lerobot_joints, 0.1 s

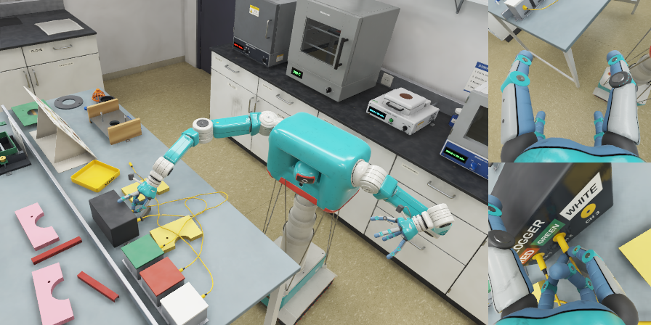R joints 77 53 -72 57 -112 45 34, 744 -392 50, 70 -5 -72, -71 5 -70, 67, tips 0 -98 105, 5 0 124, 0 -17 79, -11 0 125. L joints -26 57 70 127 -57 94 -89, 240 447 188, 51 -59 -62, -43 -80 40, 126, tips 0 73 123, 73 0 123, 0 -73 123, -73 0 123. Torso joints 370. Base. Camera 1316 645 1214, -61 -50 -61, -68 73 8
{"right_j1.pos": 76.5, "right_j2.pos": 53.2, "right_j3.pos": -71.5, "right_j4.pos": 57.2, "right_j5.pos": -112.5, "right_j6.pos": 44.6, "right_j7.pos": 33.6, "right_grip.pos": 54, "right_thumb_x.pos": 0.0, "right_thumb_y.pos": -98.0, "right_thumb_z.pos": 105.5, "right_index_x.pos": 5.3, "right_index_y.pos": 0.0, "right_index_z.pos": 124.1, "right_middle_x.pos": 0.0, "right_middle_y.pos": -17.1, "right_middle_z.pos": 79.1, "right_ring_x.pos": -11.3, "right_ring_y.pos": 0.0, "right_ring_z.pos": 124.7, "left_j1.pos": -25.9, "left_j2.pos": 57.1, "left_j3.pos": 70.4, "left_j4.pos": 127.0, "left_j5.pos": -57.3, "left_j6.pos": 94.2, "left_j7.pos": -89.0, "left_grip.pos": 100, "left_thumb_x.pos": 0.0, "left_thumb_y.pos": 72.7, "left_thumb_z.pos": 123.1, "left_index_x.pos": 72.8, "left_index_y.pos": 0.0, "left_index_z.pos": 123.1, "left_middle_x.pos": 0.0, "left_middle_y.pos": -72.8, "left_middle_z.pos": 123.1, "left_ring_x.pos": -72.8, "left_ring_y.pos": 0.0, "left_ring_z.pos": 123.1, "t1.pos": 370.1, "forward.pos": 0.0, "left.pos": 0.0, "turn_left.pos": 0.0}

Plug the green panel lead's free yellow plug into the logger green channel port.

{"right_j1.pos": 76.5, "right_j2.pos": 53.2, "right_j3.pos": -71.5, "right_j4.pos": 57.4, "right_j5.pos": -112.5, "right_j6.pos": 44.7, "right_j7.pos": 33.7, "right_grip.pos": 53, "right_thumb_x.pos": 0.0, "right_thumb_y.pos": -98.0, "right_thumb_z.pos": 105.5, "right_index_x.pos": 13.3, "right_index_y.pos": 0.0, "right_index_z.pos": 125.0, "right_middle_x.pos": 0.0, "right_middle_y.pos": -17.1, "right_middle_z.pos": 79.0, "right_ring_x.pos": -14.3, "right_ring_y.pos": 0.0, "right_ring_z.pos": 124.7, "left_j1.pos": -25.9, "left_j2.pos": 57.1, "left_j3.pos": 70.4, "left_j4.pos": 127.0, "left_j5.pos": -57.3, "left_j6.pos": 94.3, "left_j7.pos": -89.1, "left_grip.pos": 100, "left_thumb_x.pos": 0.0, "left_thumb_y.pos": 72.7, "left_thumb_z.pos": 123.1, "left_index_x.pos": 72.8, "left_index_y.pos": 0.0, "left_index_z.pos": 123.1, "left_middle_x.pos": 0.0, "left_middle_y.pos": -72.8, "left_middle_z.pos": 123.1, "left_ring_x.pos": -72.8, "left_ring_y.pos": 0.0, "left_ring_z.pos": 123.1, "t1.pos": 370.1, "forward.pos": 0.0, "left.pos": 0.0, "turn_left.pos": 0.0}
